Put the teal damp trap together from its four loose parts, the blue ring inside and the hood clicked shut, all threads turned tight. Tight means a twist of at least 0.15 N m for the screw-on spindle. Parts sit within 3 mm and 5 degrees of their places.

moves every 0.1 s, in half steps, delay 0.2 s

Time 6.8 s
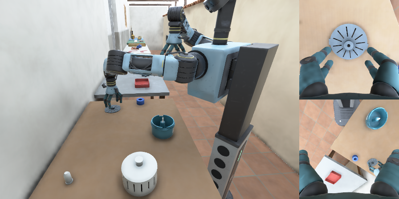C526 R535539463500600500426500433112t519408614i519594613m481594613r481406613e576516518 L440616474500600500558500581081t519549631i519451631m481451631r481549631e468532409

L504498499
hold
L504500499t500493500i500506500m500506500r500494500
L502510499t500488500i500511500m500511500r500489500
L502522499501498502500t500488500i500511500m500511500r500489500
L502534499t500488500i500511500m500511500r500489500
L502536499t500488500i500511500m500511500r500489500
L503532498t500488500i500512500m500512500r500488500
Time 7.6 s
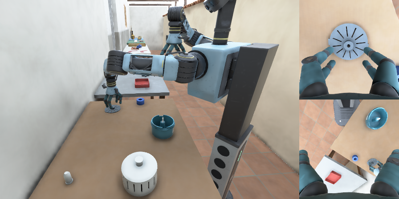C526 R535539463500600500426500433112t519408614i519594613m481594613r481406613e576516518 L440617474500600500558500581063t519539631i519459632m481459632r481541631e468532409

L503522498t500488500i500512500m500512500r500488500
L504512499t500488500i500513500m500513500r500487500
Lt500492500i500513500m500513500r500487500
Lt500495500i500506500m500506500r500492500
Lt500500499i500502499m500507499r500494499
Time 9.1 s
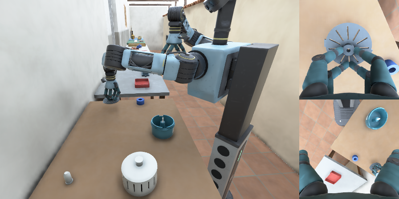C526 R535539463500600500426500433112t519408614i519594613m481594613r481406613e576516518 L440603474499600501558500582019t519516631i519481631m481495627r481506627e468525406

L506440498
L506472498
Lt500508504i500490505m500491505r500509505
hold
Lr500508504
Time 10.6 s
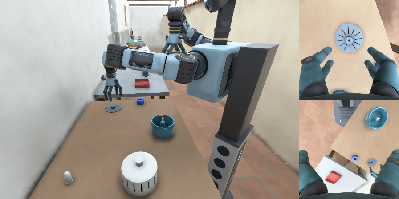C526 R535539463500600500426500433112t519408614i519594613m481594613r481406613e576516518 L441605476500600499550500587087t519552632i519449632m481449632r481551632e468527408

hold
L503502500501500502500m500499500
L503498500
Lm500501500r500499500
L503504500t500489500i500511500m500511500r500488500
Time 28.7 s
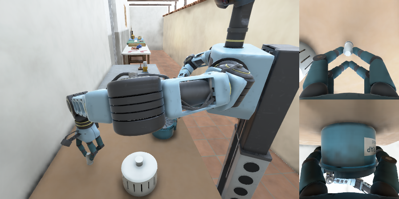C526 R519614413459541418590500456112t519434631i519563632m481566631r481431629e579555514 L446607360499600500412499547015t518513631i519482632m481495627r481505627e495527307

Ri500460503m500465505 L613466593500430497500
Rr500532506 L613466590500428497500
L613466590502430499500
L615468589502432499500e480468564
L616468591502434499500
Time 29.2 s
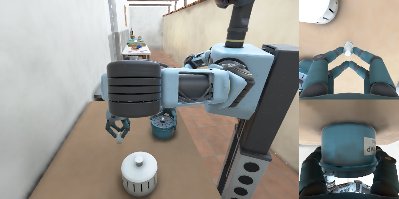C526 R519614413459540418590500456111t519435631i519563632m481564631r481433629e579555514 L470600381499600500400499498015t518513631i519482632m481495627r481505627e494521312

L618468590502438499500
L618468587502444499500
L617470585500454497500
L615474582500462497500
L600484573500476497500e501478599
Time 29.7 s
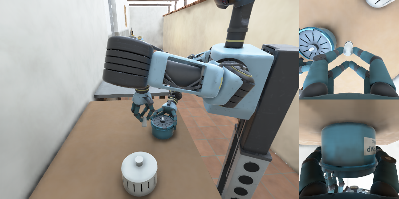C526 R519614413459540418590500456111t519435631i519563632m481565631r481433629e579555515 L495593400498600499413498451015t518513631i519482632m481495627r481505627e490513328

L583494558e504482579
L552500537503496498500
hold
hold
hold
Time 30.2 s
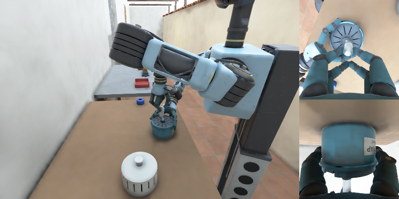C526 R519614413459540418590500456111t519435631i519563632m481564631r481433629e579555514 L514590415499600499423499437015t518513631i519482632m481495627r481505627e490509348

L502498499
hold
hold
hold
L500498497
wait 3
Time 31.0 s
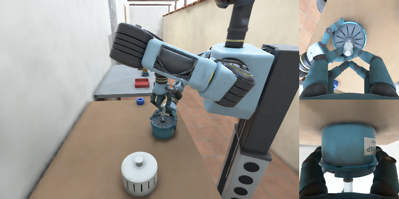C526 R519614413459540418590500456111t519435631i519563632m481564631r481433629e579555514 L515590415500600500423500437015t518513631i519482632m481495627r481505627e490509348

L501506494502500499500
L500512493504500495500
L500516493i500533481
L499516496502500496500
L500516497
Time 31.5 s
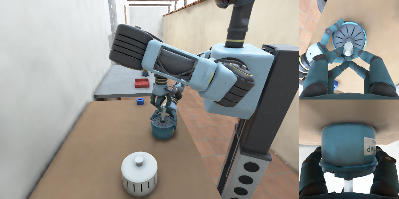C526 R519614413459540418590500456111t519435631i519563632m481564631r481433629e579556514 L515591415502600501423502437015t518513631i519482632m481495627r481505627e489509347

Rt500526505i500459503m500466505r500531506 L502516499
L502518499
L502516499
L500512497
hold
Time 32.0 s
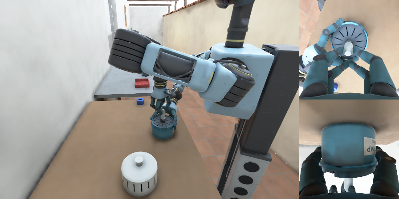C526 R519614413459540418590500456111t519435631i519563632m481564631r481433629e579556514 L515595415503600501423503437015t518513631i519482632m481495627r481505627e488512347

hold
L506500501500528500500
L508500504500558500500
L515500507500594500500
L519500506500618500500
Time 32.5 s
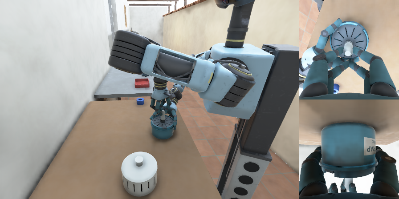C526 R519614413459540418590500456111t519435631i519563632m481564631r481433629e580556514 L515596415503600501418503444015t518513631i519482632m481495627r481505627e488513347

L522500503500632500500
L524500499500636500500
L524500495502636499500e501510514
L523500491502636499500e500504507
L519500486500638500500
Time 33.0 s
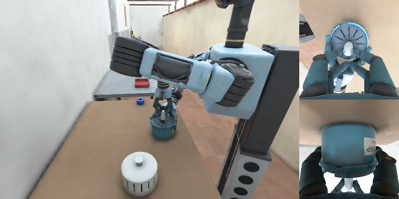C526 R520614413459540418590500456111t519435631i519563632m481564631r481433629e580556514 L519596416503600498405503531015t519513631i519482631m481495627r481505627e488516351

L517500483500638500500
L513502481500638500500
Rt499527505i501459503m501467505 L509502478500636500500
L505500476500636500500e497500482
L499500476500636500500t500481491e497500480
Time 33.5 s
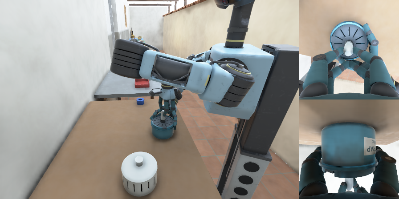C526 R520614413459540418590500456111t519435631i519563632m481564631r481433629e580556515 L523596413500600497480503598015t519513631i519482631m481495627r481505627e487517352

L495500476500638500500e498500477
L492500479500638500500e497504472
L487500482500638500500e498504470
L484500485500636500500e499504471
L482500489498636501500e498504474
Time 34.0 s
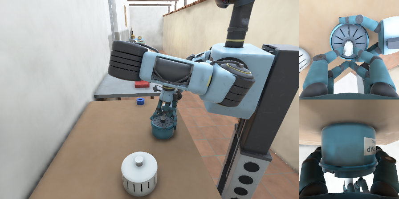C526 R520614413459540418590500456111t518435631i519563632m481564631r481433629e580556514 L522596408497600499575503566015t519513631i519482631m481495627r481505627e487517347

L480500493498638501500e498502474
L479502498498638501500
L480502503500638500500
L482500506500638500500i500534480
L483500510500638500500
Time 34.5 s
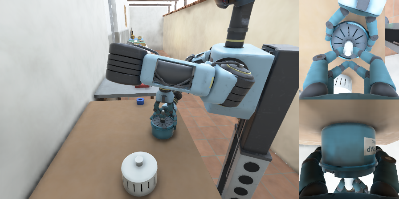C526 R519614413459540418590500456111t518435631i519563632m481564631r481433629e580556514 L517596407497600502595504468015t519514631i519482631m481495627r481505627e487518341

L487500512500636500500e501504504
L490502517498634501500
L495500516498620501500
L498500514500600500500
L499500508500564500500
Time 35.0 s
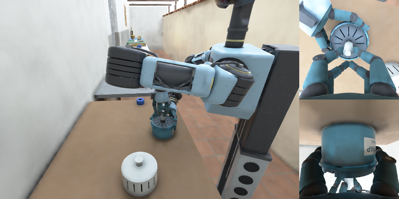C526 R519614413459540418590500455111t518435631i519563632m481564631r481433629e580556514 L514596410500600503520503402015t519514631i519482631m481495627r481505627e486520340

hold
L502500499501510502500
hold
hold
Rt500528505m500468505r500530506 L500500497500496500500t500485494i500526487m500514492r500485492
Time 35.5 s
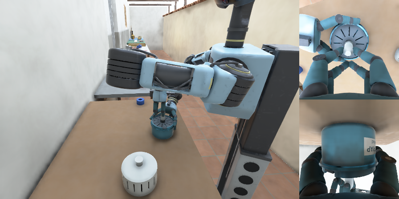C526 R519614413459540418590500456111t518435631i519563632m481564631r481433629e580556514 L514596412501600503483503401015t519514631i519482631m481495627r481505627e486521342

L500500497500490500500t500495499i500510497m500505498r500495498
L502502493500466500500t500501500i500499500m500499500r500501500
L502502489500440500500t500503500i500497500m500497500r500503500
L505500484500406500500t500505500i500495500m500495500r500505500e502492493
L509500481500382500500t500506500i500495500m500490502r500510502e502488493
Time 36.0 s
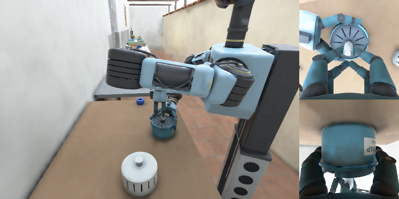C526 R519614413459540418590500456111t518435631i519563632m481564631r481433629e580556514 L514596411501600503495503400018t519515631i519481632m481493628r481507628e486521341

L513498481500366500500i500497500m500489503r500511503
L515498484500362500500i500501500m500490503r500510503
L518498487500360500500
L520498490500360500500m500496501r500504501e502494513
L522498493500360500500e502492516
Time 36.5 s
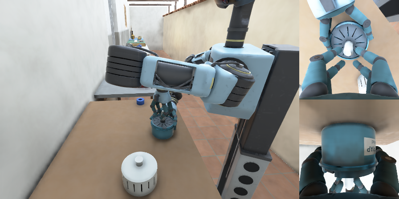C526 R519614413459540418590500456111t518435631i519563632m481564631r481433629e580556514 L516596407498600502577503436029t519522631i519477632m481482630r481518631e486519340

L523498498501362502500e502494523
L522498503501362502500e502494526
L520498507500360500500e502496526
L518498511500360500500e502494526
L517500513500360500500
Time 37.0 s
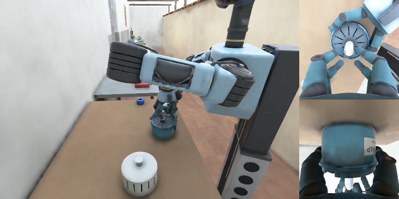C526 R519614413459540418590500456111t518435631i519563632m481564631r481433629e580556514 L520596407497600499593503536027t519522631i519478632m481479631r481521631e487518343

L513500518500362500500
L510500520500362500500
L504500519500360500500
L500500520501360502500e503496518
L496498518501360502500e504490512
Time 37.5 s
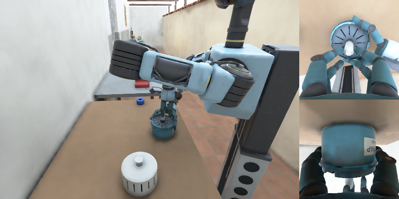C526 R519614413459540418590500456111t518435631i519563632m481564631r481433629e579556515 L523596411499600496514504599027t519522631i519478632m481479631r481521631e487517349

L490498517501362502500e503490508
L486498515500362500500e502492503
L484500512500362500500
L480500507500360500500
L480500503501360502500
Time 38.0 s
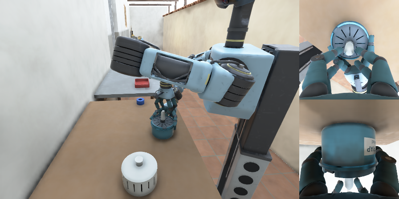C526 R519614413459540418590500456111t518435631i519563632m481564631r481433629e580556514 L521596415502600497420503560027t519522631i519478632m481479631r481521631e488516352

L480498497501360502500
Ri500458503m500469505r500529506 L481498494501364502500e503486483
L483500490502378499500e503484480
L487500489502398499500
L494500492500436500500
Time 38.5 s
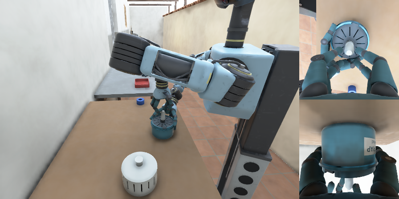C526 R519614413459540418590500456111t518435631i519563632m481564631r481433629e580556514 L516596416503600501409503459027t519522631i519478632m481479631r481521631e488514350

L496498495500470500500
hold
hold
L502500499500500500500
hold
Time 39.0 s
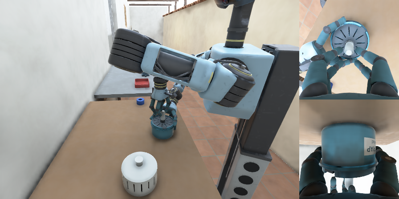C526 R519614413459540418590500456111t518435631i519563632m481564631r481433629e580556514 L515596415503600502430503429027t519522631i519478632m481479631r481521631e489512347

Lt500495500i500506500m500505500r500495500
hold
L502498499500502500500t500495500i500506500m500505500r500495500
L502498499500504500500i500506499m500505500r500495500
L502500499500508500500t500499500i500503499m500501500r500499500
L504500499500512500500t500491496i500514494m500512495r500488495
L504500499500520500500t500483493i500526488m500522489r500478489
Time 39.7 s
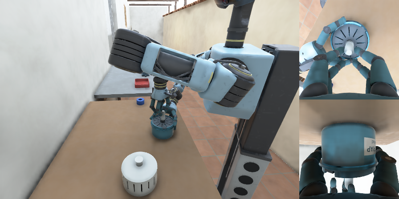C526 R519614413459540418590500456111t518435631i519563632m481564631r481433629e580556514 L515596415503600502429503429019t519518631i519483632m481484631r481516631e489512347

L507500502500544500500t500478490i500533482m500528484r500472484
L511498505500574500500m500520488r500480488
Rt500529505m500470505r500528506 L518498504500602500500m500519488r500480488
L522498503500622500500
L523500501500632500500
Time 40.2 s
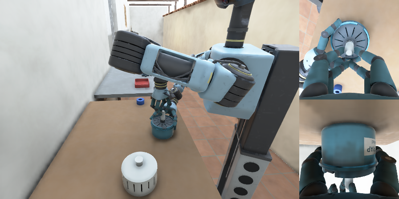C526 R519613413459540418590500456111t518435631i519563632m481564631r481433629e580556514 L516596415503600501414503449015t519516630i519484631m481495627r481505627e488513349

L525500497500636500500e498506511
L523498491500636500500
L521498487500636500500
L517498483500636500500
L513500481500636500500
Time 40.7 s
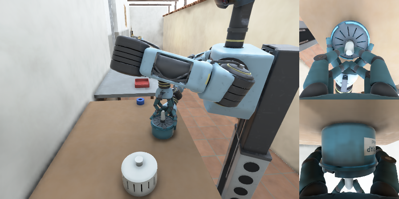C526 R519613413459540418590500456111t518435631i519563632m481564631r481433629e579556514 L521596416503600498410503544015t519516630i519484631m481495627r481505627e488515352

L511500477500636500500
L505498476500636500500e499502488
L502498476500636500500e499500486
L496498478500636500500e499500481
L492500479500636500500e498504477
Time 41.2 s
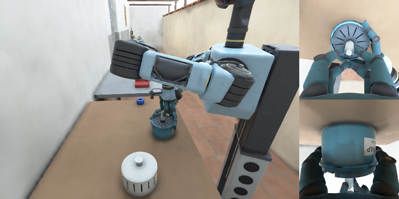C526 R519613413459540418590500456111t518435631i519563632m481564631r481433629e579556514 L523596412500600497492503600015t519516630i519484631m481495627r481505627e487517350

L487498479500636500500e499500471
L485498483500636500500
L482498486500638500500
L481498491500638500500
L479498495500636500500
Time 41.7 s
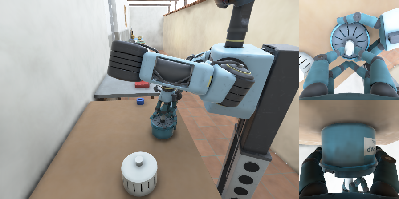C526 R519613414459540418590500455111t519435631i519563632m481564631r481433629e580556515 L521596407497600499582503557015t519516630i519484631m481495627r481505627e487517345

L480498503500636500500e500502483
L481498504500636500500e501500487
L483498510500638500500e500502493
L485498513500636500500e498506497
L489500515500636500500e498508504
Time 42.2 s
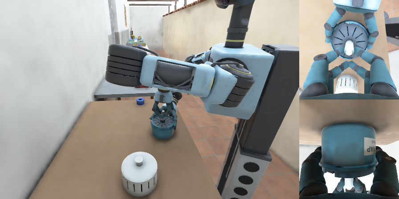C526 R519614414459540418590500455111t518435631i519563632m481564631r481433629e580556515 L516596407498600501590503457015t519516630i519484631m481495627r481505627e487519340

L493500518500634500500e496510505
L497498517500622500500e498506511
L501498514500600500500e498504511
L502498509500564500500
hold
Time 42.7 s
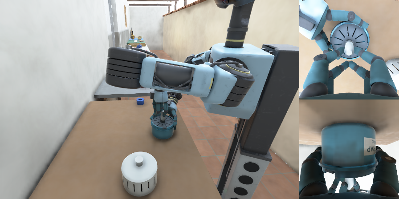C526 R520613413459540418590500456111t518435631i519563632m481564631r481433629e580556515 L514596411500600503511503401015t519516630i519484631m481495627r481505627e486520341

hold
hold
Rt500530505m500471505r500527505
Lt500484494i500525488m500515492r500485492
L502498496500496500500t500495498i500509497m500505498r500495498
L502498496500490500500t500501500i500499500m500499500r500501500
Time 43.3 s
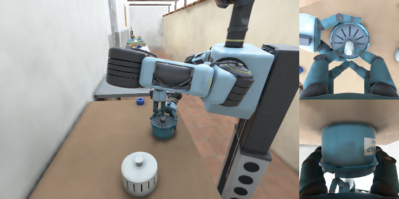C526 R520613413459540418590500456111t518435631i519563632m481564631r481433629e580556514 L514596412501600503483503401015t519516630i519484631m481495627r481505627e486520342

L501500492500468500500t500503500i500497500m500497500r500503500
L502500489500440500500t500505500i500495500m500495500r500505500
L504500482500406500500
L507498480500382500500t500501500m500494501r500506501e502492489
L512498479501368502500m500493502r500508502e502490493
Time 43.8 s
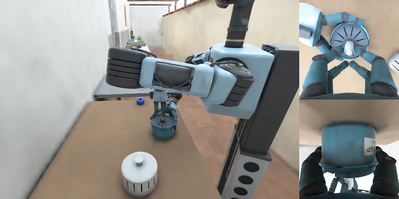C526 R519614413459540418590500456111t518435631i519563632m481565631r481433629e580555514 L514596411500600503507503400024t519520631i519480632m481491628r481509628e486520341

L516500481501362502500t500500501m500492502r500508502e503490500
L518500484500360500500t500501500m500493502r500507502e501492502
L521500487502360499500t500501500m500494502r500505502
L522498493500360500500
L523500498500362500500r500502501
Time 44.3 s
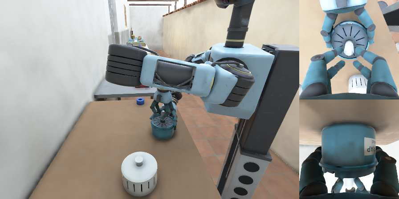C526 R519614413459540418590500456111t518436631i519563632m481564631r481433629e580555514 L516596407497600502589503454027t519521631i519478632m481482630r481518630e487519340

L524500502500362500500
L522500506500360500500r500501500e502494526
L520498510500360500500
L518498514500360500500
L513500518501360502500
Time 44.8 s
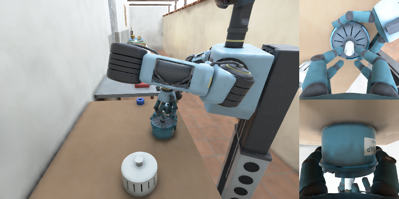C526 R519614413459540418590500456111t518436631i519563632m481564631r481433629e579556515 L521596407497600498583503555027t519522631i519478632m481479631r481521631e487518344

L509500518501360502500
L504500519500362500500e504494522
L500498520500362500500
L494500519500362500500
L491500519500360500500
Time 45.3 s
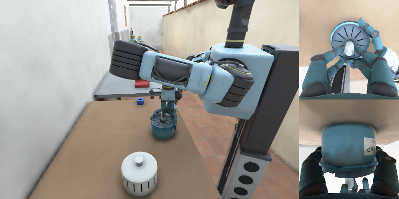C526 R519614413459540418590500456111t518436631i519563632m481565631r481433629e579556515 L523596412500600497492503600027t519522631i519478632m481479631r481521631e487517350

L488500514500360500500
L485498511500360500500
L480498507501362502500e501488492
L480500503501362502500e502486489
L479500498501362502500e502484486
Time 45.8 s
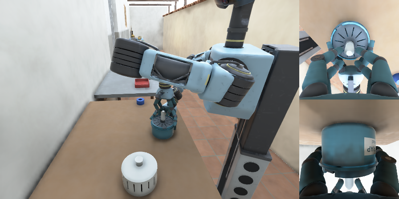C526 R519614413459540418590500456111t518436631i519563632m481565631r481433629e579556515 L520596415503600498409504541027t519522631i519478632m481479631r481521631e488517352

L481500494500364500500e501486482
L483498490500376500500
L487498489500398500500
L494498492500436500500
L498500494500470500500
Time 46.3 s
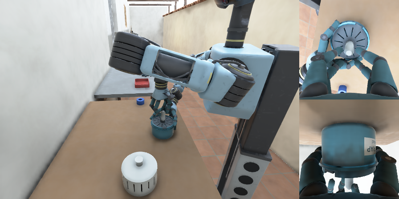C526 R519614413459540418590500456111t518436631i519563632m481565631r481433629e579556514 L516596415503600501417503444027t519522631i519478632m481479631r481521631e488513349

L500500497
hold
hold
Lt500495500i500506499m500505500r500495500
L502500499500502500500
L502500499500504500500t500495500i500506500r500495500
